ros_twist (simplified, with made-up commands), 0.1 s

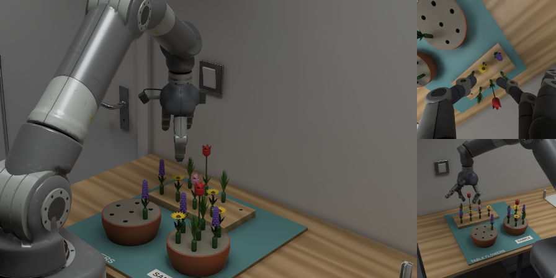R 649 288 1069, 1 1 -100, 62 78 1, 42, tips 0 -34 176, 30 122 160, 0 32 178, -30 124 157. Base. Camera -396 -878 1724, 65 66 -37, 72 -69 3

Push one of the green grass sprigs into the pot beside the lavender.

twist: {linear: {x: 0.180, y: 0.081, z: -0.056}, angular: {x: 0.00, y: 0.00, z: 0.00}}
gripper: {position: 0.042}
thumb: {thumb_x: 0.000, thumb_y: 0.000, thumb_z: 0.000}
index: {index_x: 0.000, index_y: 0.000, index_z: 0.000}
middle: {middle_x: 0.000, middle_y: 0.000, middle_z: 0.000}
ring: {ring_x: 0.000, ring_y: 0.000, ring_z: 0.000}
cmd_vel: {linear: {x: 0.000, y: 0.000}, angular: {z: 0.00}}
